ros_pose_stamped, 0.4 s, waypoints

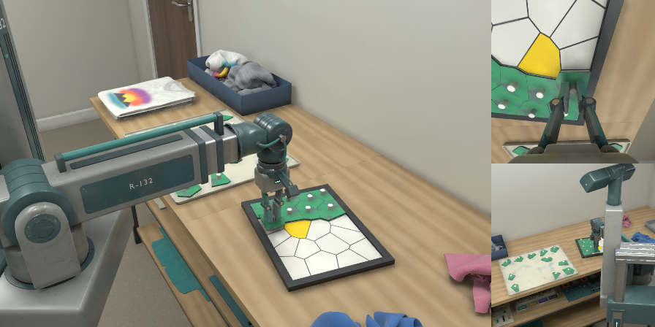R 478 266 48, 0 0 -100, -87 -49 0, 12. Base. Camera 452 -683 743, -3 87 -50, 100 2 -3
pose: {position: {x: 0.4775, y: 0.2662, z: 0.0484}, orientation: {x: -0.863, y: 0.506, z: 0.000, w: 0.001}}
gripper: {position: 0.0118}
base: {forward: 0.0000, left: 0.0000, turn_left: 0.000}

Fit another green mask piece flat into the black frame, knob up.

pose: {position: {x: 0.4752, y: 0.2671, z: 0.0391}, orientation: {x: -0.863, y: 0.506, z: 0.000, w: 0.001}}
gripper: {position: 0.0000}
